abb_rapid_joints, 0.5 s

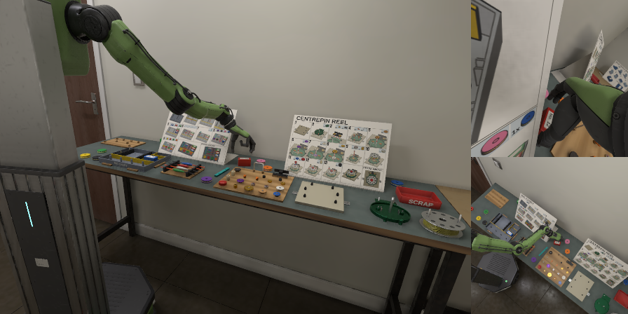R joints 17 39 55 -63 71, 450 -610 74, -2 -4 -100, 17 -98 4, 78, tips 15 0 124, 23 93 126, 6 93 125, -10 40 66. Torso joints 846. Base. Camera -777 -708 455, 94 10 -32, 12 -99 3
MoveAbsJ [16.6,39.0,54.8,-62.6,71.0], vmax, fine, tool0;
g_MoveTo 77.7;
Set_thumb [15.2,0.1,124.5];
Set_index [23.3,92.7,125.8];
Set_middle [6.3,93.0,125.1];
Set_ring [-9.9,40.2,65.7];
Set_torso [846.0];
Set_base [0.0,0.0,0.0];

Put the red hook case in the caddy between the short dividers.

MoveAbsJ [15.5,39.6,52.2,-59.9,72.1], vmax, fine, tool0;
g_MoveTo 78.1;
Set_thumb [15.2,-0.2,124.5];
Set_index [23.3,92.9,125.7];
Set_middle [6.3,93.2,125.1];
Set_ring [-9.9,41.0,65.2];
Set_base [0.1,0.0,0.0];
